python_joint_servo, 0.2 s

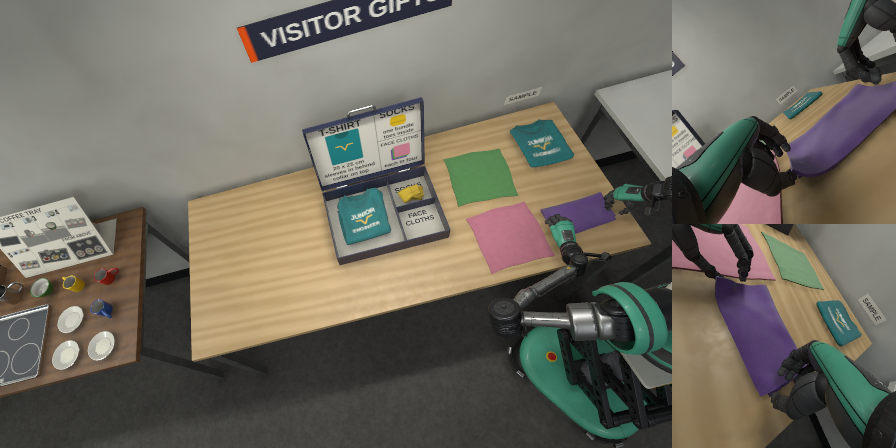R joints 68 52 -56 122 62 -77 25, 480 -108 846, -9 -6 -99, 80 59 -11, 26, tips 15 26 124, 21 67 125, 4 67 125, -12 68 121, -28 70 109. L joints 57 69 -76 144 -12 -61 84, 471 119 841, 53 -13 -84, -82 18 -55, 26, tips 15 -26 124, 21 -67 126, 4 -67 125, -13 -67 122, -27 -69 109. Torso joints 166. Base. Camera -54 878 2270, 48 4 -87, -21 -96 -16
right.servo_j([1.194, 0.913, -0.982, 2.134, 1.082, -1.343, 0.442])
right.gripper.move(0.026)
right.move_thumb(0.015, 0.026, 0.124)
right.move_index(0.021, 0.067, 0.125)
right.move_middle(0.004, 0.067, 0.125)
right.move_ring(-0.012, 0.068, 0.121)
right.move_little(-0.028, 0.070, 0.109)
left.servo_j([1.001, 1.206, -1.319, 2.512, -0.212, -1.070, 1.473])
left.gripper.move(0.026)
left.move_thumb(0.015, -0.026, 0.124)
left.move_index(0.021, -0.067, 0.126)
left.move_middle(0.004, -0.067, 0.125)
left.move_ring(-0.013, -0.067, 0.122)
left.move_little(-0.027, -0.069, 0.109)
torso.move(0.166)
base.move(0.000, 0.000, 0.000)

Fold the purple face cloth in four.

right.servo_j([1.188, 0.916, -0.982, 2.155, 1.054, -1.349, 0.493])
right.move_thumb(0.015, 0.027, 0.124)
right.move_ring(-0.013, 0.068, 0.121)
left.servo_j([1.002, 1.200, -1.319, 2.509, -0.212, -1.072, 1.472])
left.gripper.move(0.027)
left.move_little(-0.028, -0.069, 0.110)
